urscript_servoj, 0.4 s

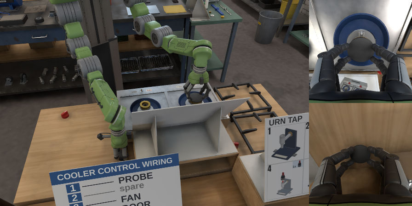R joints 11 28 40 21 145 108 -11, 629 -302 21, 0 0 -100, -82 57 0, 29, tips 19 -21 146, 18 24 147, -18 25 146, -18 -26 147. L joints -6 38 38 31 129 135 16, 660 138 151, 1 0 -100, 49 87 0, 50, tips 19 33 146, 18 -33 147, -18 -32 147, -18 35 147. Torso joints 703. Base. Camera 1208 -577 880, -58 47 -66, 64 77 -1
servoj([0.1883, 0.4968, 0.7016, 0.3621, 2.5377, 1.8853, -0.1840]) # right
rq_move(197) # right
set_thumb([0.019, -0.021, 0.146]) # right
set_index([0.018, 0.024, 0.147]) # right
set_middle([-0.018, 0.025, 0.146]) # right
set_ring([-0.018, -0.026, 0.147]) # right
servoj([-0.1021, 0.6621, 0.6626, 0.5390, 2.2600, 2.3576, 0.2790]) # left
rq_move(155) # left
set_thumb([0.019, 0.033, 0.146]) # left
set_index([0.018, -0.033, 0.147]) # left
set_middle([-0.018, -0.032, 0.147]) # left
set_ring([-0.018, 0.035, 0.147]) # left
set_torso([0.703])
set_base([0.000, 0.000, 0.0000])

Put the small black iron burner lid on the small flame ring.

servoj([0.1882, 0.4999, 0.6981, 0.3604, 2.5383, 1.8843, -0.1836]) # right
rq_move(227) # right
set_thumb([0.019, -0.006, 0.140]) # right
set_index([0.018, -0.001, 0.137]) # right
set_middle([-0.018, 0.000, 0.137]) # right
set_ring([-0.018, 0.001, 0.137]) # right
servoj([-0.1032, 0.6593, 0.6621, 0.5430, 2.2603, 2.3537, 0.2829]) # left
rq_move(134) # left
set_thumb([0.018, 0.038, 0.147]) # left
set_index([0.018, -0.037, 0.147]) # left
set_middle([-0.018, -0.037, 0.147]) # left
set_ring([-0.018, 0.036, 0.147]) # left
set_base([0.000, 0.000, -0.0001])
